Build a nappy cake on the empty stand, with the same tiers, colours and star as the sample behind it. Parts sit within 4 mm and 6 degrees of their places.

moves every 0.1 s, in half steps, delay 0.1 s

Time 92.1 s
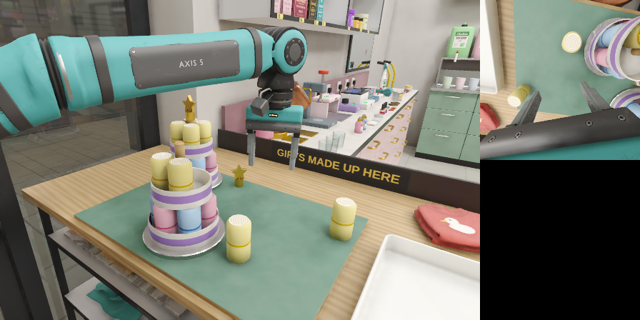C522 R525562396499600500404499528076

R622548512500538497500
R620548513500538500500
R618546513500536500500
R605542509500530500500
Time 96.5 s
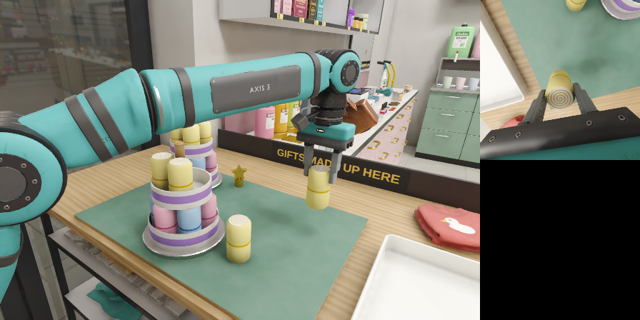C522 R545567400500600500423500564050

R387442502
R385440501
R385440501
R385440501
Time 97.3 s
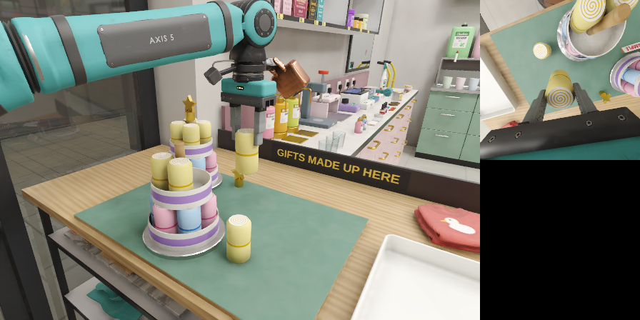C522 R503546401500600500423500564050

R397446501
R412454499
R434466500
R460478498
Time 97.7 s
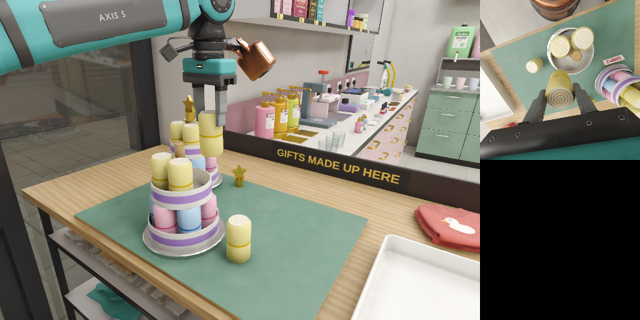C522 R484537402501600500423500564050

R482490499
hold
R499496499
hold
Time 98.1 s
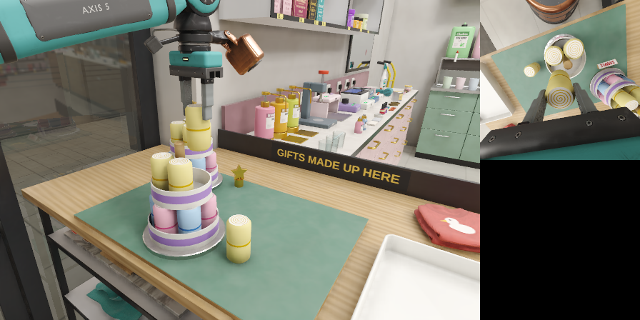C522 R479534402500600500423500564050

hold
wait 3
R499498496
hold
hold
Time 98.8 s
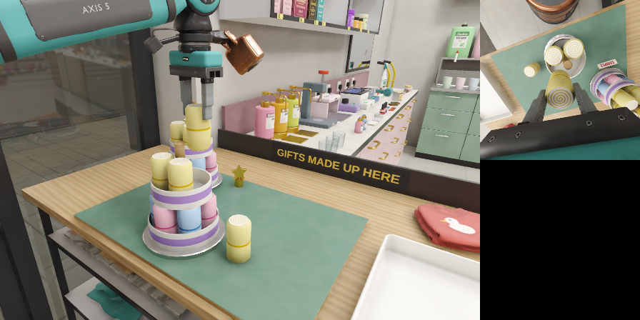C522 R479534402500600500423500564050

hold
R496518499
R491540497503500500500
R493562496
R496570496
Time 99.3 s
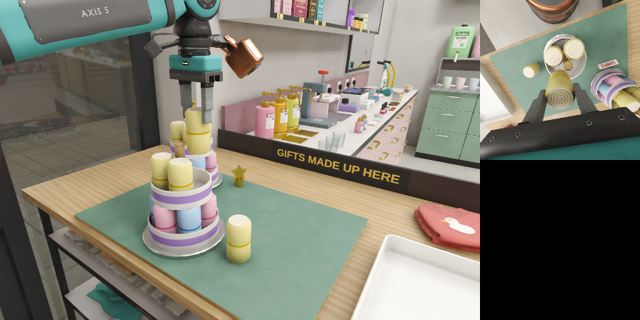C522 R478538402500600500423500564050

R499574499
R499574499
R497566497
R497558497
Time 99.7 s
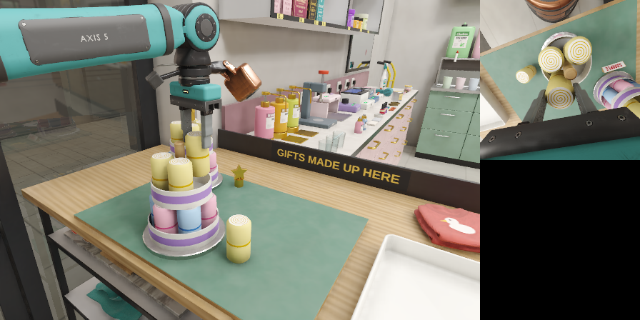C522 R478553402500600501423499564050

R499544499
R499532499
hold
R499504499
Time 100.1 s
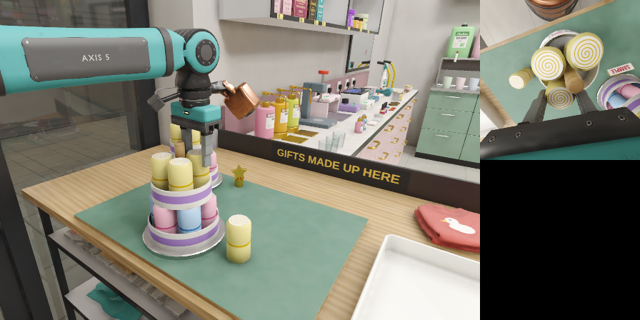C522 R478561402500600501423499564050

hold
hold
R499500499500500500510
R499500499500500500507
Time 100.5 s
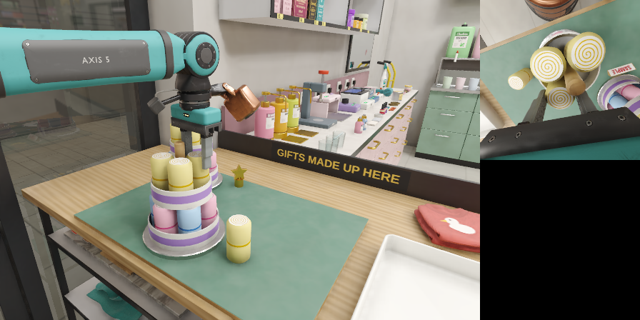C522 R478562402500600501423499564060

hold
hold
R500480497
R500450497
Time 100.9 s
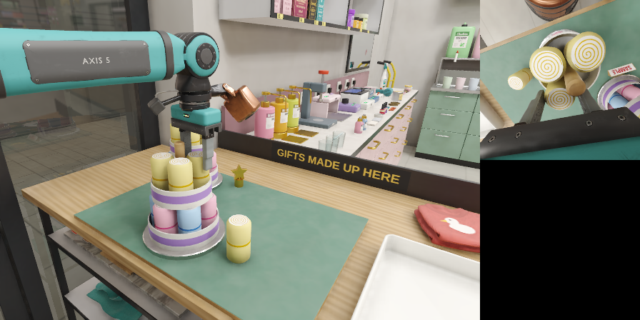C522 R478562402500600501423499564057

R500414497499498499500
R501388496
R518404481500494500500
R546456452500490500500
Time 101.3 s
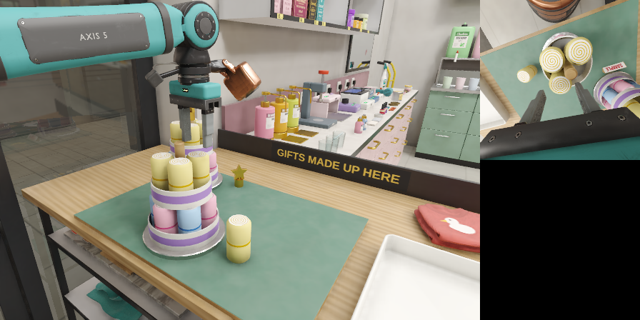C522 R479544401501600501422500563057

R571512429500486500509
R580550419500482500500
R578570422500480500515
R571584426500480500500
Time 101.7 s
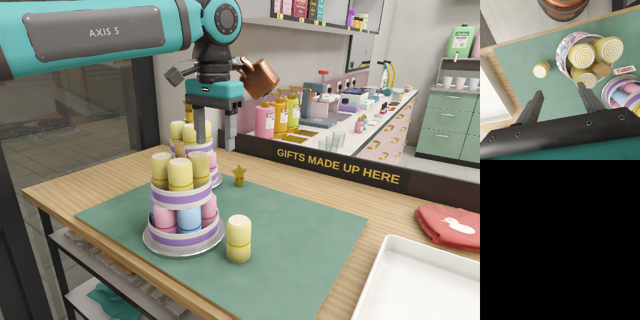C522 R492551388500600501416499554075

R557596441499482499500
R542606457499482499500
R524602475499484499500
R508588489500488500500
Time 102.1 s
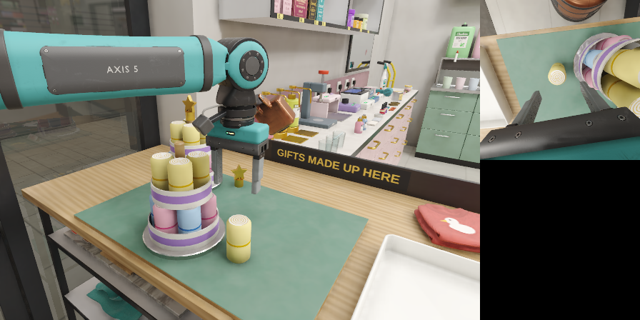C522 R501570379500600500410500544075

R501560496
R499532499500496500500
hold
hold
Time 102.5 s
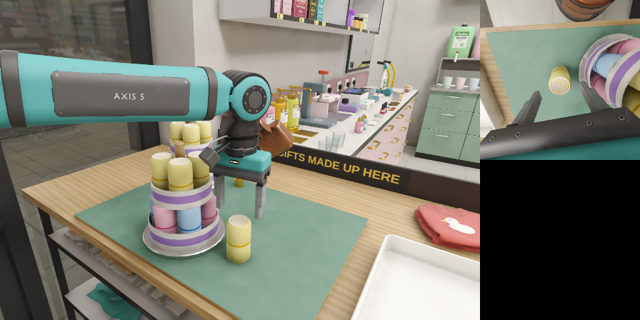C522 R502578379500600500409500541075

hold
hold
hold
R497498500
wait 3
R497514500
R497532500500502497500
R497546500
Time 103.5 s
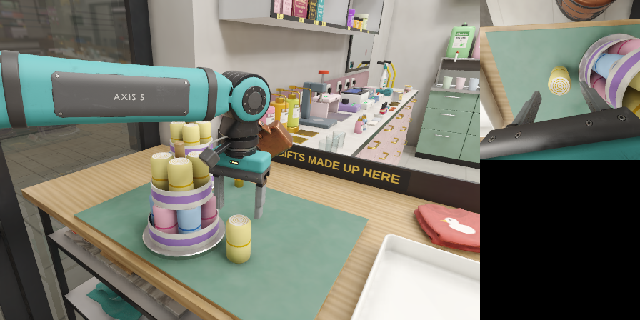C522 R502579379500600500409500541075

R499546499
R499538499500500500500
R499528499
R499514499
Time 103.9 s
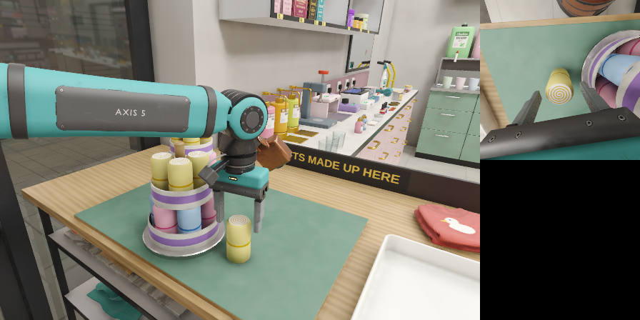C522 R502587379501600500409501542075

hold
hold
R497498500500500500472
hold
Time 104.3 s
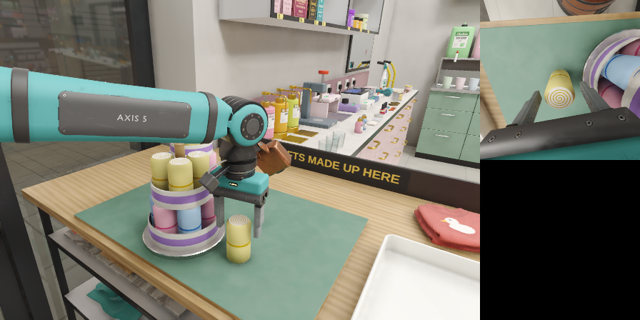C522 R502589379501600500409500542075

hold
R499498499
R499492499
R499468499500500500496
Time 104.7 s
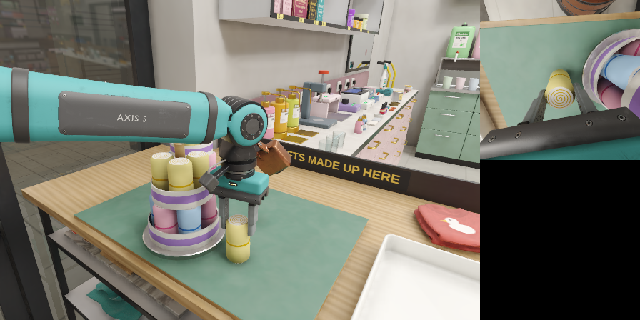C522 R501589379500600500409500542050

R499438499
R499406499
R499386499
R500374500500498500500
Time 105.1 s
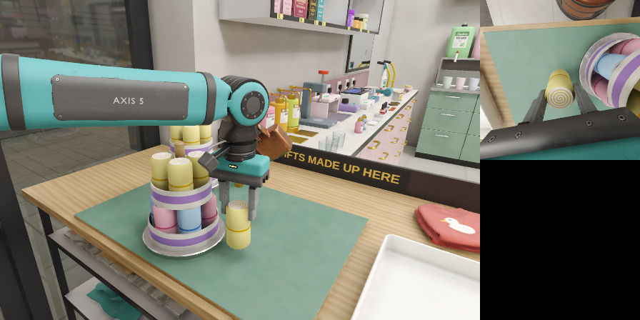C522 R502577379501600500409500542050

R496372501500494500500
R486376512500488500500
R471380525500480500500
R454390539500474500500
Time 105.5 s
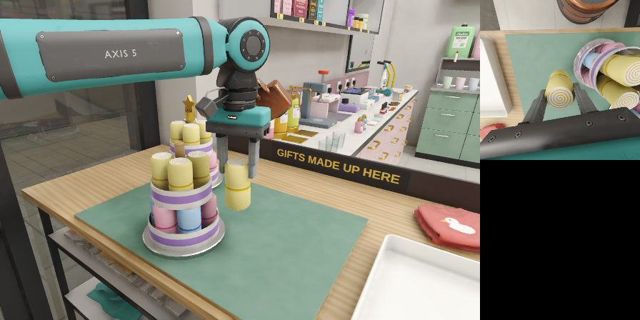C522 R500554380501600500407501537050

R440400551500472500500
R430412558500470500500
R425420564501470501500
R422424567500468503500
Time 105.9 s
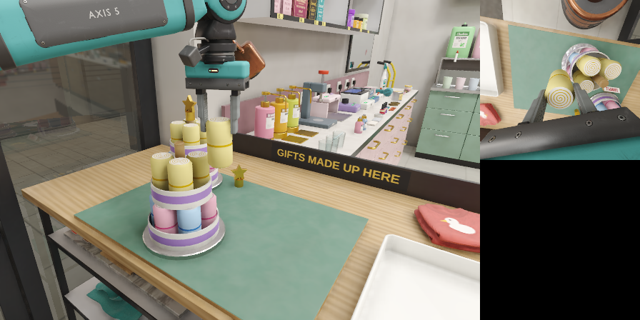C522 R488535391501600500401501517050

R421426568500470503500
R418432571500470500500
R418448571501470501500
R429494559501472501500
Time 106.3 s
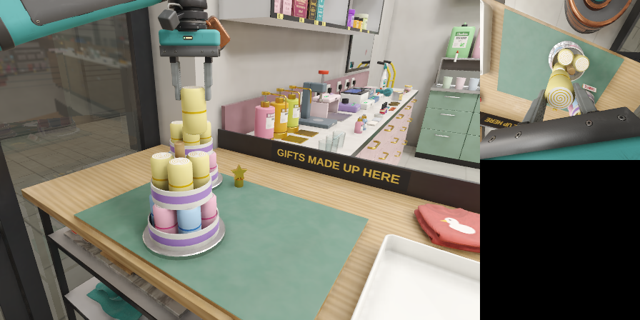C522 R473522404501600500400501497050

R447542546501476501500
R471566525501482501500
R486562509500486500500
R496538499500492500500
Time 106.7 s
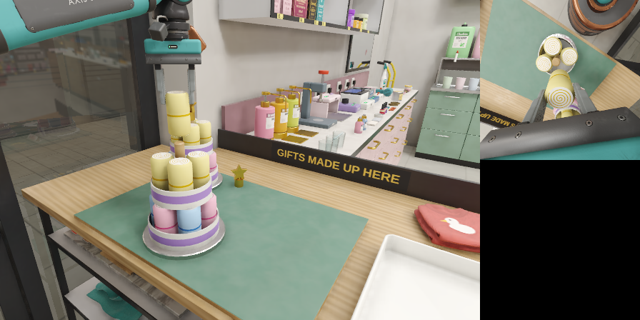C522 R466532411500600500401500484050

R499518496
hold
hold
hold
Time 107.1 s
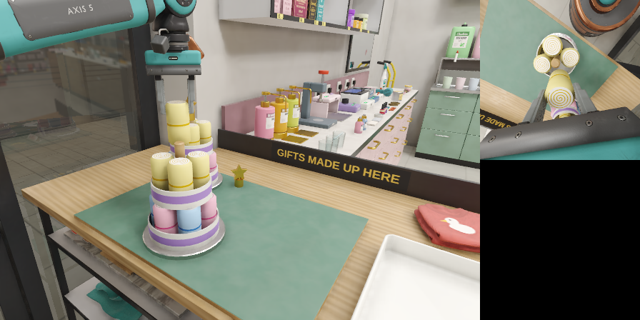C522 R466534411500600500402500483050

hold
hold
R500498497
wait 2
R501518493501500501500
R503540489503500503500
R503560489
R500568494
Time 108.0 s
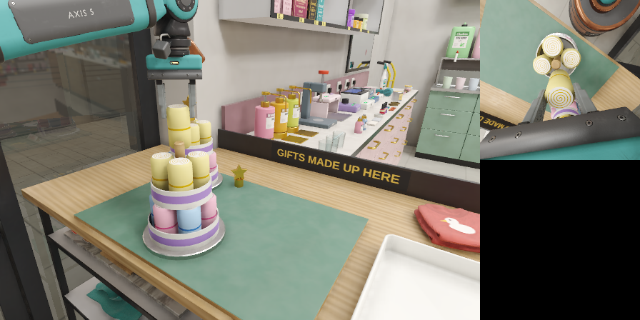C522 R467538410499600501402500483050

R497574497
R497574497
R497568497
R500558497
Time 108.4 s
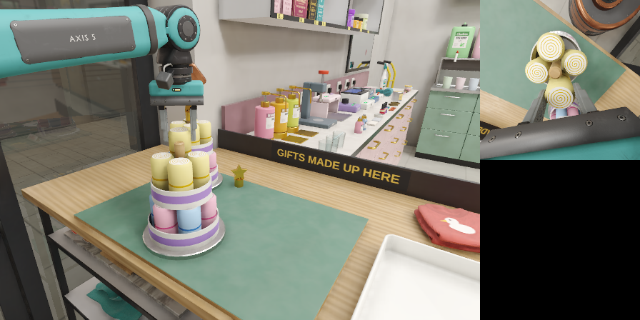C522 R467553409499600501402499483050

R499544499
R500530497
R499514499
hold
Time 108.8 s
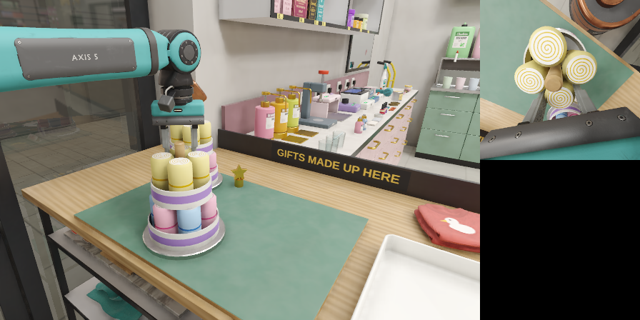C522 R467561409499600501402499483050

hold
R499500499500500500510
R499500499500500500507
hold
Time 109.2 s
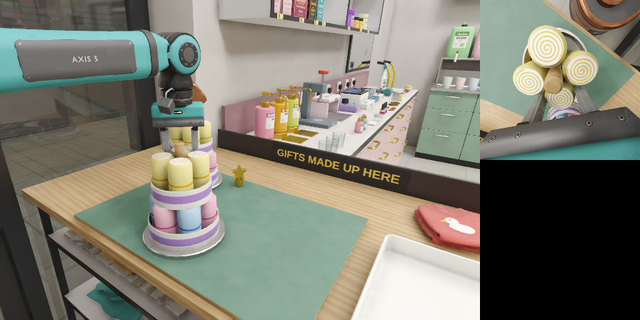C522 R467562410499600501402499483060

hold
R500482497
R500454497
R504424507501504499500
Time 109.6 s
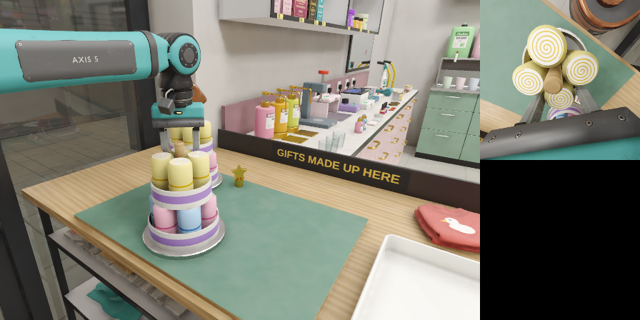C522 R467560410499600501402499483057

R513404524501514499500
R529414550500522500500
R545444577500528500500
R557478596499532499500
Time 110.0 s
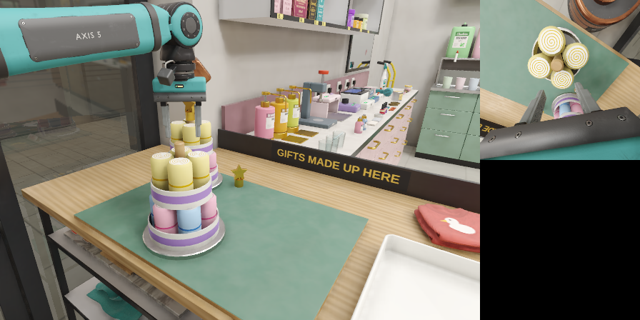C522 R470545415500600502400500492057

R563502605499534499500
R563516608500536500500
R563522608500536500500
R561524606500538500500
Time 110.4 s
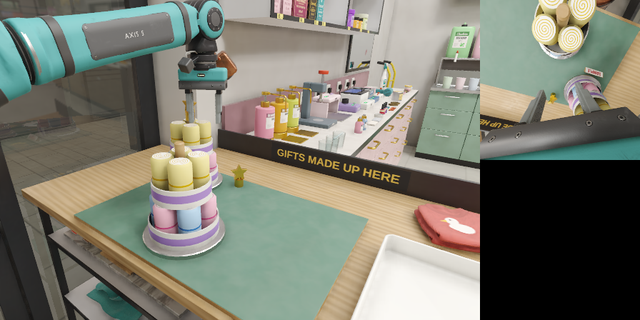C522 R482545435500600501401500514057

R561524606500538500500
R561530603500538500497
R560542599500536500497
R550562584500534500500
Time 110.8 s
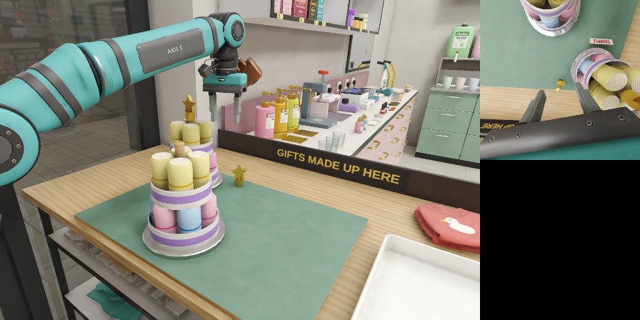C522 R494550455500600500407500537054

R538584564501534499500
R523600539501532499500
R512608517500530500500
R503602503500526500500
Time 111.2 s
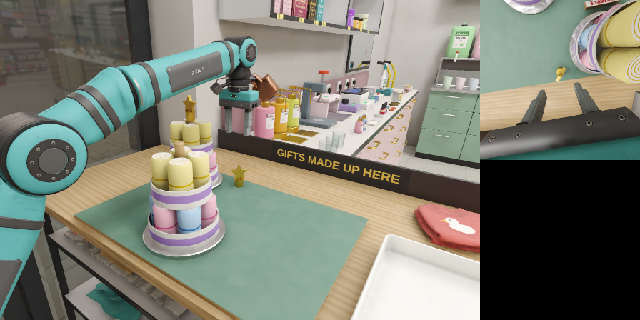C522 R500567466500600500417500556054

R499584499500520500500
R497554497501512499500
R500528497
R500508497
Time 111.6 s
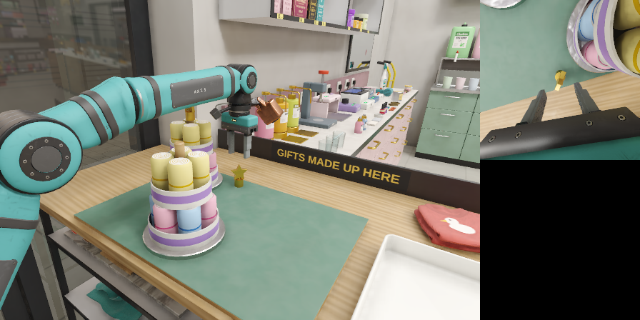C522 R501582467500600500425500566054

hold
R500496497500500500500
R500496497
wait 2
R499520499
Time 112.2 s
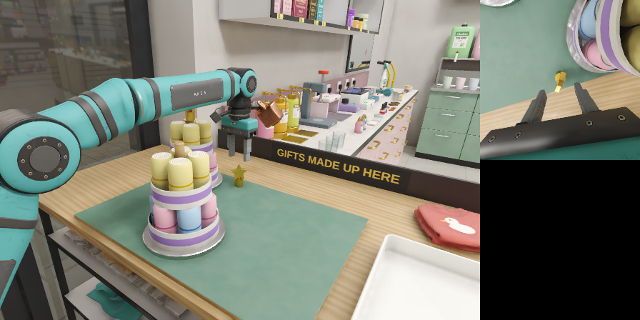C522 R501582467500600500425500566054

R499542499501498501500
R499558499
R499556496
R499546496
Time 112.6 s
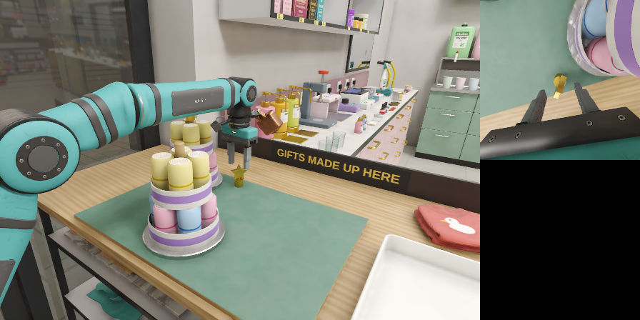C522 R501592467500600501424499565054

R500534497
R500518497
hold
hold
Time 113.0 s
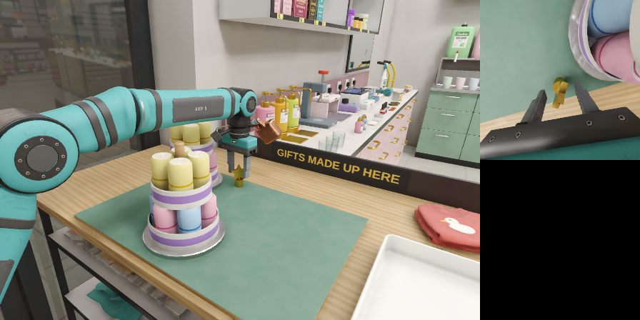C522 R501597467500600501424499565054

R500496497500500500460
R500496497500500500460
R500498497500500500467
hold
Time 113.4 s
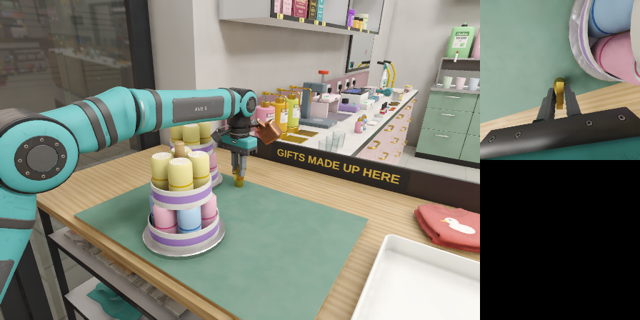C522 R501597467500600500424500565012

R499492499
R499466499
R500434497
R497402492500510500500
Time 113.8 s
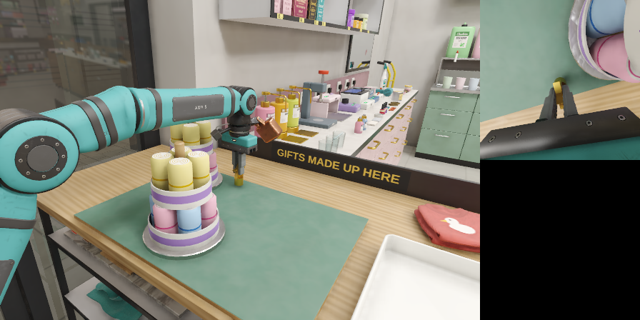C522 R501594467500600500424500565012

R494386483500522500500
R485386466500534500500
R478398451500542500500
R470414436500544500500
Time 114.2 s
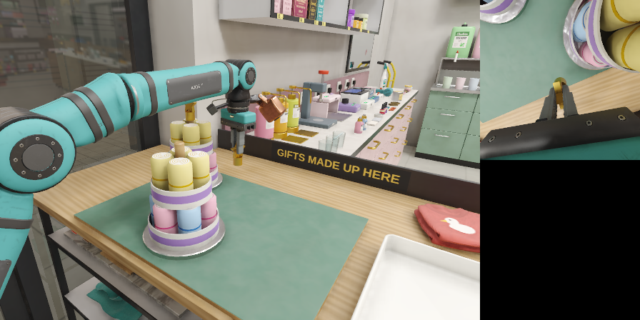C522 R498572462500600501438499578012

R468428430500544500500
R466438426500544500500
R466446426500544500500
R465450424500544500500
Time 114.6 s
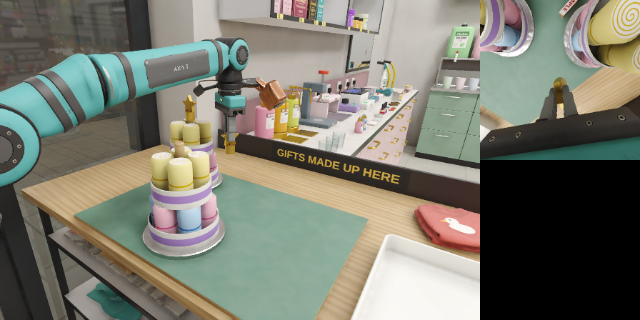C522 R492560449500600501463499593012

R465450424500544500500
R465450424500544500500
R466452426497544500500
R466452426497544500500
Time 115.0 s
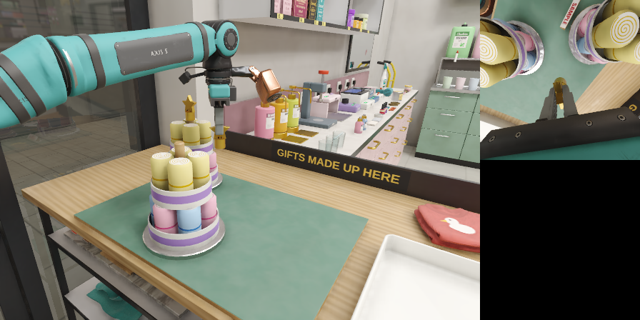C522 R486552436500600501491499600012

R466450426499544501500
R465450424500544500500
R463450423500544500500
R462448422500544500500
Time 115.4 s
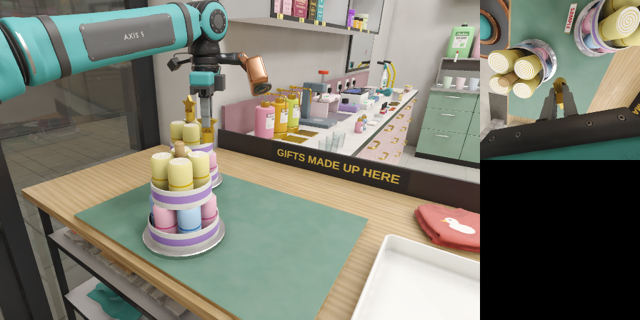C522 R480544424500600501516499599012

R462448419500544500500
R462446416500544500500
R462452416499542501500
R466472429499534501500
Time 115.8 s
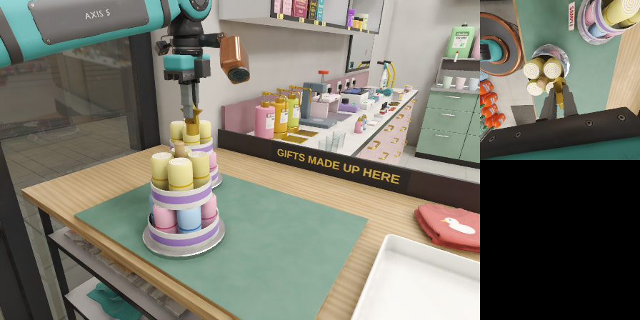C522 R472534407500600501547499588012

R473494444499526501500
R485508469
R494506486499506499500
hold
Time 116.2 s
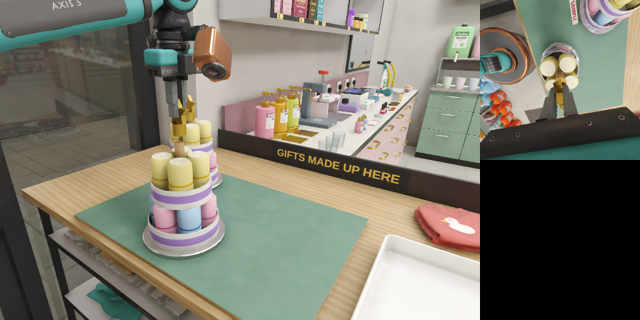C522 R469534400500600501557500582012

R499498499
hold
hold
hold
R496506499
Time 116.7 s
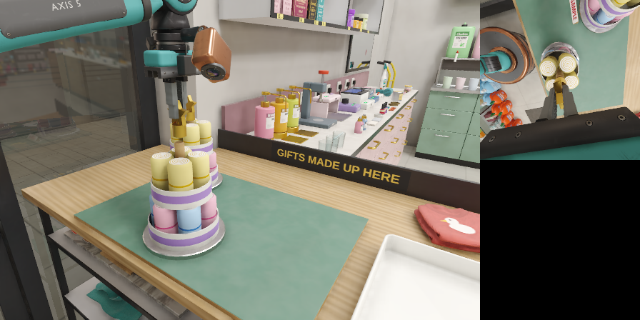C522 R469534400500600500557500582012

R494516500500502503500
R494524500
R496524499
R497524497
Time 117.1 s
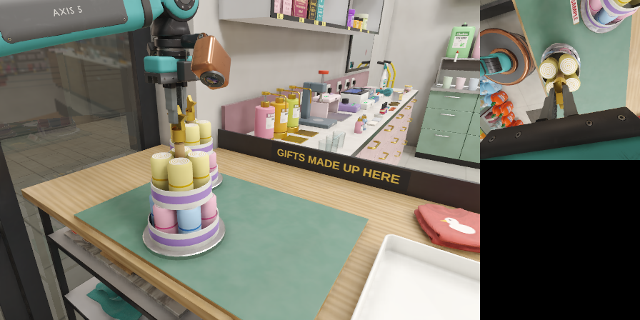C522 R468538400499600500558501582012

R497522497
R499522499
R499520499
R499512499
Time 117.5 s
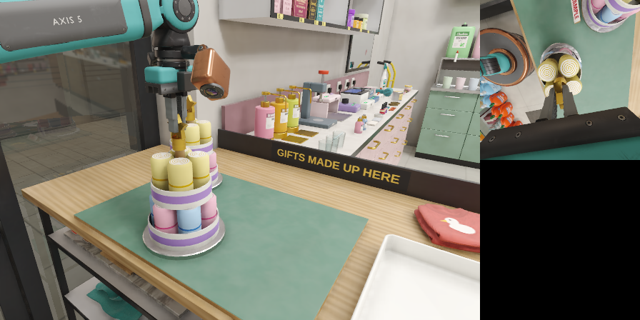C522 R468543400499600500558500582012

hold
hold
R499498499500500500516
hold
hold
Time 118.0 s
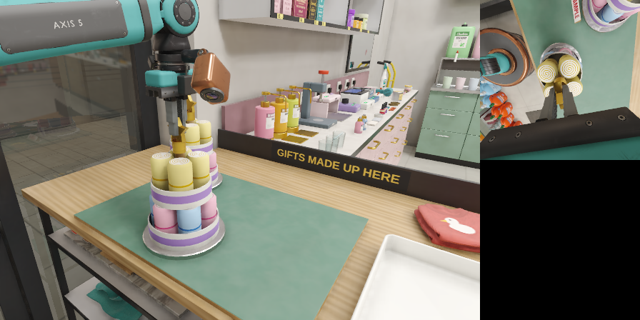C522 R468543401499600500558501582028

hold
R500494497
R500474497
R500448497501500499500
R497418494
